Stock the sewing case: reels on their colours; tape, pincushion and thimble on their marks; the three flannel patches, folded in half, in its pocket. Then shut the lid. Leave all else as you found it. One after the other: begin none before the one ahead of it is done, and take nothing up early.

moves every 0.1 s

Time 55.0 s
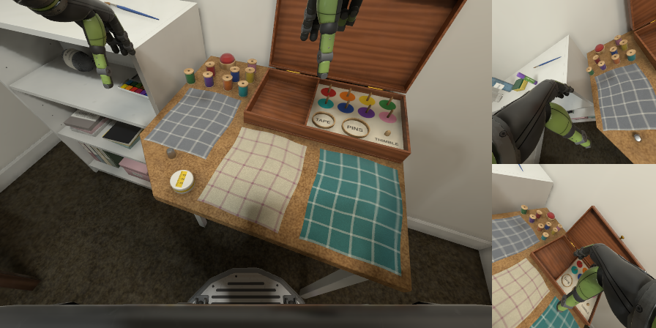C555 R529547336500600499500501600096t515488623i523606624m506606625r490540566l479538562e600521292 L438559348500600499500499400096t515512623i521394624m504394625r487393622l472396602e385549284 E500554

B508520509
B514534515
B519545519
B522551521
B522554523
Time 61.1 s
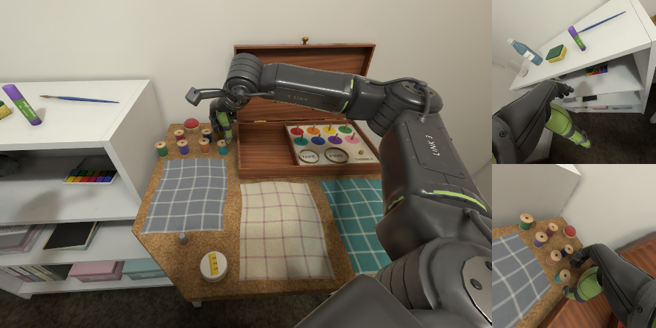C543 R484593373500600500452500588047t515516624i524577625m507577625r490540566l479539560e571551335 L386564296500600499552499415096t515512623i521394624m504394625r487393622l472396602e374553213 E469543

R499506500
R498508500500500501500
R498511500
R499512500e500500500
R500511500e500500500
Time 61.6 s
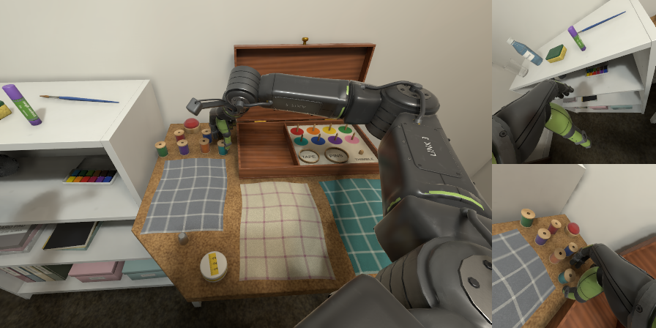C543 R483598374500600500452500588047t515516624i524577625m507577625r490540566l479539560e571553335 L386564296500600499552499415096t515512623i521394624m504394625r487393622l472396602e374553213 E469543

R500509499501500500500e501504500
R500507499
R500504499
hold
R501500499
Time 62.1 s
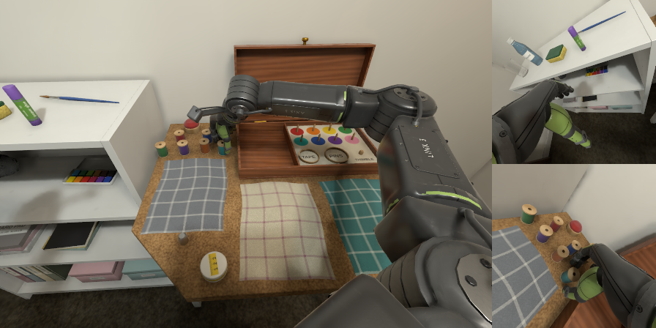C543 R483602373500600500452500588047t515516624i524577625m507577625r490540566l479539560e571554335 L386564296500600499552499415096t515512623i521394624m504394625r487393622l472396602e374553213 E469543

hold
hold
Rt500505500i500495500m500495500
hold
Rt500505500i500495500m500495500
Rt500504500i500496500m500495500
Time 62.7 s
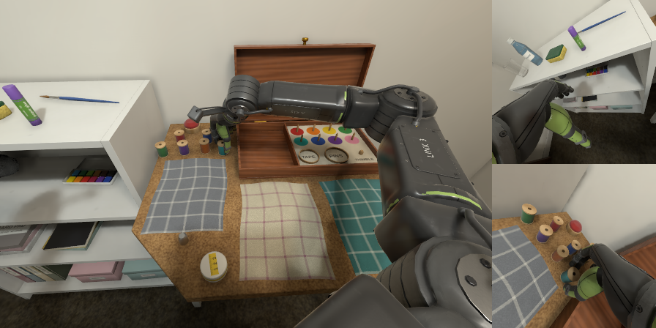C543 R483602373500600500452500588037t515521624i524572625m506572625r490540566l479539560e571554335 L386564296500600499552499415096t515512623i521394624m504394625r487393622l472396602e374553213 E469543

Rt500504500i500496500m500495500
Rt500504500i500496500m500495500
Rt500504500i500496500m500495500
Rt500505500i500496500m500495500
Rt499500500i500496500m500499500
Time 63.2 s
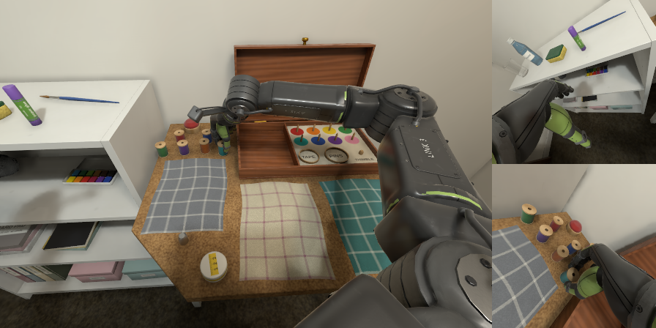C543 R483602374500600500452500588026t515525625i524566625m507566626r490540566l479539560e571554335 L386564296500600499552499415096t515512623i521394624m504394625r487393622l472396602e374553213 E469543

Ri500495500
Rt500506499i500499500m500497499
Rt502514497i499498499m500494498r500500498l500500498
Rt502513497r500500497l501500497
Rt502512497i499495498m499494498
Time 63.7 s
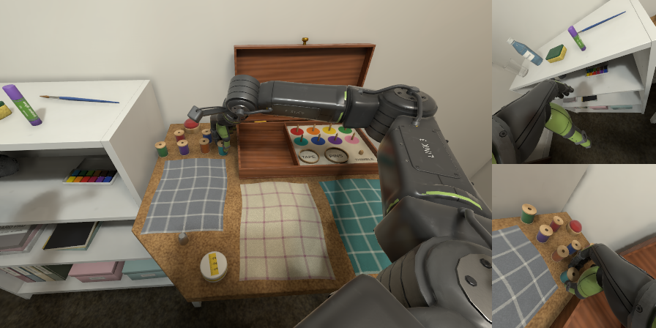C543 R483602374500600500452500588024t516527624i524566625m507565626r490540564l479539558e571554335 L386564296500600499552499415096t515512623i521394624m504394625r487393622l472396602e374553213 E469543

Rt501512497i499494498m499493497r500500497l501500497
Rr500500497
Rt500513497l500500498
R500497499r500500497l500500498
R500492499
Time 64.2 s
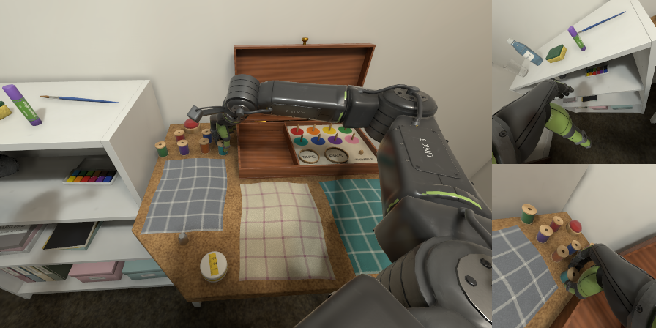C543 R483602373500600500452500588024t515527624i523565625m506565625r490540560l479540555e571554335 L386564296500600499552499415096t515512623i521394624m504394625r487393622l472396602e374553213 E469543

R500485500r500501497l500501498
R501476500
R503469499500501500500
R509468500500503500500r499501499l500501498
R518473501500505500500
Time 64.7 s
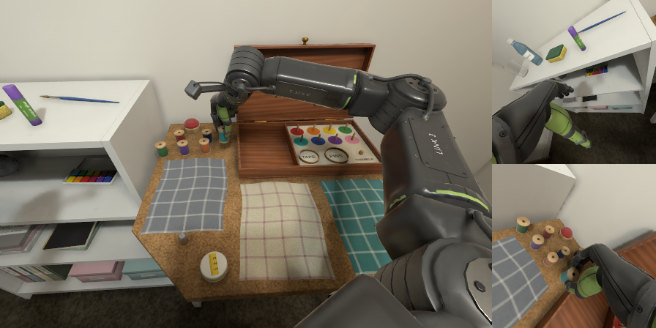C543 R484589374500600500454500589024t515527624i523565625m506565625r490541557l479541552e572550334 L386564296500600499552499415096t515512623i521394624m504394625r487393622l472396602e374553213 E469543

R531483503500508500500
R541493505500511500500r500501499
R545498505500513500500
R545498505499513500500
R544498505499513500500
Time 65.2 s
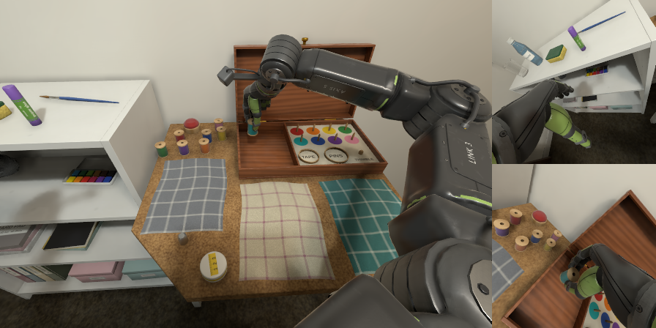C543 R508585377499600500475500597024t515527624i523565625m506565625r490542556l478541551e585550328 L386564296500600499552499415096t515512623i521394624m504394625r487393622l472396602e373553213 E469543

R544498505500513500500
R545498505500513500500
R545498505500513499500
R544498505500513499500
R543498504500513500500
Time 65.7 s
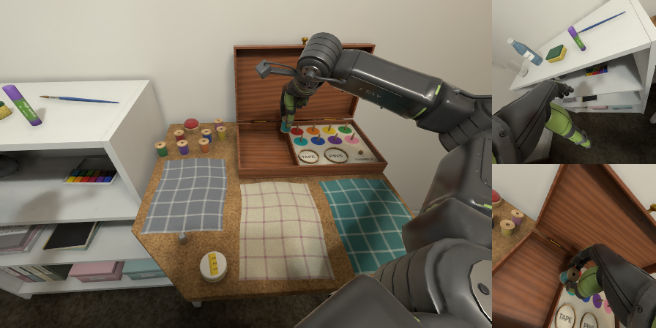C543 R532584380500600500500500600024t515527624i523565625m506565625r490542556l478541551e597552320 L385564296500600499552499415096t515512623i521394624m504394625r487393622l472396602e373554214 E469543

R538500504500511500500
R530503503500509499500
R518506501500505499500
R508508500500502500500
R503505499500501500500
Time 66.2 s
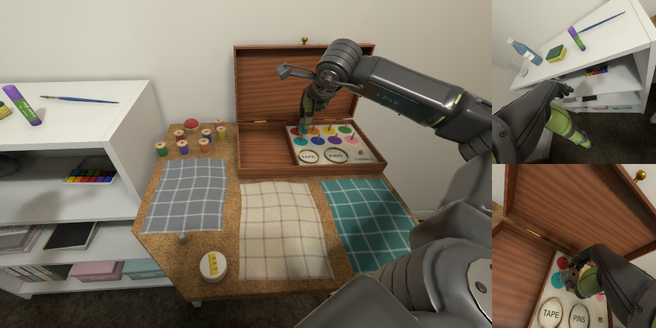C543 R543587382500600500511500599024t515527624i523565625m506565625r490542556l478541551e603554314 L385564296500600499552499415096t515512623i521394624m504394625r487393622l472396602e373554214 E469543

R501501499
hold
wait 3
R499501499
R499503500
R499504500t499513497m500494498r500501499
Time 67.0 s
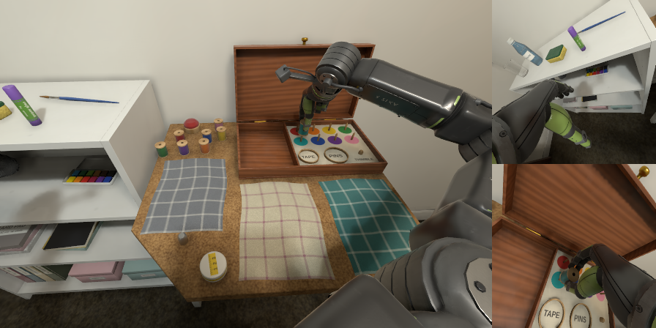C543 R543588382500600500512500599024t515527624i523565625m506565625r490542556l478541551e603554314 L385564296500600499552499415096t515512623i521394624m504394625r487393622l472396602e373554214 E469543

R499505499
R499505499
R500504499t501513497m500493498
R500504499i499494499
R500504499t501514496
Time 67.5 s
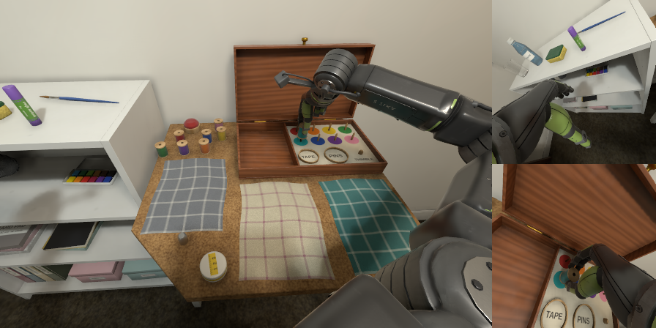C543 R543592382500600500512500599024t514527624i523565625m506565626r490543556l478541551e604555314 L385564296500600499552499415096t515512623i521394624m504394625r487393622l472396602e373554214 E469543

R500504499m500492497
R500504499i499493498
R500505499t502514496
R500505499
R500505499
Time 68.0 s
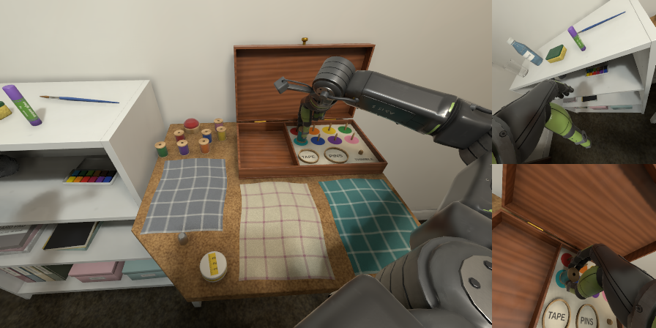C543 R543594382500600500512500599023t514527624i523565625m506565625r490543556l478541551e604555313 L385564296500600499552499415096t515512623i521394624m504394625r487393622l472396602e373554214 E469543

R500504499
R500503499
R500502499
Rt501518495i499493498m500492497
R500499500
